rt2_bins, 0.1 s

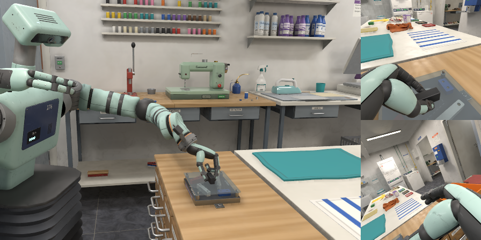R 349 -308 331, 54 78 -30, 84 -54 10, 81, tips 13 -10 103, 18 89 104, 3 90 105. L 653 -29 45, 20 -63 -75, -94 -33 3, 4, tips 13 -26 105, 13 -50 105, 5 -37 60. Base. Camera 687 -917 411, -14 97 -22, 99 14 2

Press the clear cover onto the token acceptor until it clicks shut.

0 128 128 128 128 128 128 0 128 128 128 128 128 128 128 128 128 128 128 126 128 128 128 252 128 128 128 128 128 128 128 128 128 128 128 128
